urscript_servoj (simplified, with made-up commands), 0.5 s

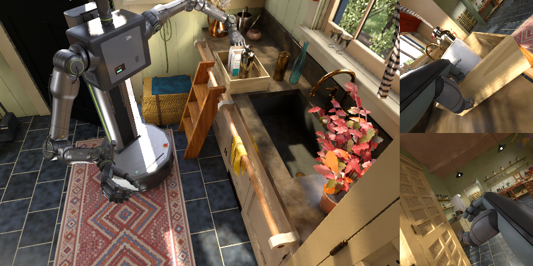R joints 2 35 116 -36 -38 127, 661 -491 961, 97 19 -16, 25 -85 46, 36, tips 18 29 148, 25 83 149, 5 83 149, -15 84 145, -33 86 130. L joints -30 91 71 -14 54 67, 405 777 869, 34 -3 -94, -68 68 -27, 33, tips 18 -30 148, 25 -81 149, 5 -81 149, -14 -82 145, -33 -84 130. Torso joints 654. Camera 1153 -748 1798, -39 56 -73, 81 58 1
right: servoj([0.0307, 0.6171, 2.0174, -0.6354, -0.6697, 2.2100])
right: rq_move(174)
right: set_thumb([0.018, 0.029, 0.148])
right: set_index([0.025, 0.083, 0.149])
right: set_middle([0.005, 0.083, 0.149])
right: set_ring([-0.015, 0.084, 0.145])
right: set_little([-0.033, 0.086, 0.130])
left: servoj([-0.5244, 1.5811, 1.2358, -0.2479, 0.9510, 1.1669])
left: rq_move(181)
left: set_thumb([0.018, -0.030, 0.148])
left: set_index([0.025, -0.081, 0.149])
left: set_middle([0.005, -0.081, 0.149])
left: set_ring([-0.014, -0.082, 0.145])
left: set_little([-0.033, -0.084, 0.130])
set_torso([0.654])

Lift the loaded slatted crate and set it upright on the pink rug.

right: servoj([0.0853, 0.5157, 1.9182, -0.8059, -0.2799, 2.1403])
left: servoj([-0.3507, 1.5082, 1.1987, -0.4595, 1.0167, 1.2967])
left: rq_move(236)
left: set_thumb([0.018, -0.035, 0.148])
left: set_index([0.025, -0.071, 0.149])
left: set_middle([0.005, -0.069, 0.149])
left: set_ring([-0.014, -0.072, 0.145])
left: set_little([-0.033, -0.074, 0.130])
